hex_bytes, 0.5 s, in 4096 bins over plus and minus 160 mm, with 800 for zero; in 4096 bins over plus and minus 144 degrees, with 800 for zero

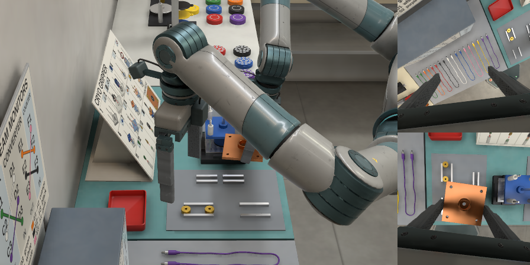R 138 1026 1394, -20 98 3, 12 0 99, 104. L -24 767 955, 0 100 0, 34 0 94, 128. Base. Camera 1979, 1 58 82, 100 -1 0

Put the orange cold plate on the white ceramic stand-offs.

A09C4D53880C8037CD48E800800800800800800000800800800
